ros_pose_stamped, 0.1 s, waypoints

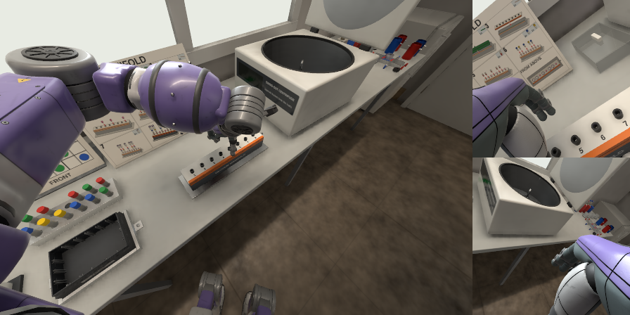R 358 -352 1114, 0 0 -100, 100 0 0, 96, tips 15 -12 123, 21 106 124, 4 106 125, -13 107 122. L 487 121 867, 0 1 -100, -63 -77 -1, 72, tips 15 -3 125, 24 -90 126, 7 -90 126, -10 -40 66. Base. Head 12 54. Camera 173 15 1249, 57 12 -81, 21 -98 0
right_pose: {position: {x: 0.3579, y: -0.3519, z: 1.1144}, orientation: {x: 0.707, y: 0.707, z: 0.000, w: 0.000}}
right_gripper: {position: 0.0960}
right_thumb: {thumb_x: 0.0149, thumb_y: -0.0121, thumb_z: 0.1231}
right_index: {index_x: 0.0211, index_y: 0.1057, index_z: 0.1242}
right_middle: {middle_x: 0.0040, middle_y: 0.1063, middle_z: 0.1253}
right_ring: {ring_x: -0.0125, ring_y: 0.1067, ring_z: 0.1216}
left_pose: {position: {x: 0.4866, y: 0.1206, z: 0.8672}, orientation: {x: -0.941, y: 0.337, z: 0.002, w: 0.004}}
left_gripper: {position: 0.0724}
left_thumb: {thumb_x: 0.0148, thumb_y: -0.0028, thumb_z: 0.1247}
left_index: {index_x: 0.0240, index_y: -0.0901, index_z: 0.1258}
left_middle: {middle_x: 0.0068, middle_y: -0.0903, middle_z: 0.1258}
left_ring: {ring_x: -0.0097, ring_y: -0.0403, ring_z: 0.0658}
base: {forward: 0.0000, left: 0.0000, turn_left: 0.000}
head: {pan: 0.208, tilt: 0.948}

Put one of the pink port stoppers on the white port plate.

right_pose: {position: {x: 0.3588, y: -0.3520, z: 1.1140}, orientation: {x: 0.707, y: 0.707, z: 0.000, w: 0.000}}
right_thumb: {thumb_x: 0.0149, thumb_y: -0.0120, thumb_z: 0.1231}
right_index: {index_x: 0.0211, index_y: 0.1056, index_z: 0.1243}
right_ring: {ring_x: -0.0126, ring_y: 0.1067, ring_z: 0.1216}
left_pose: {position: {x: 0.4869, y: 0.1205, z: 0.8666}, orientation: {x: -0.940, y: 0.340, z: 0.001, w: -0.001}}
left_gripper: {position: 0.0727}
left_thumb: {thumb_x: 0.0146, thumb_y: -0.0029, thumb_z: 0.1247}
left_index: {index_x: 0.0230, index_y: -0.0917, index_z: 0.1258}
left_middle: {middle_x: 0.0063, middle_y: -0.0879, middle_z: 0.1248}
left_ring: {ring_x: -0.0097, ring_y: -0.0405, ring_z: 0.0651}
base: {forward: -0.0004, left: 0.0004, turn_left: 0.000}
head: {pan: 0.211, tilt: 0.947}
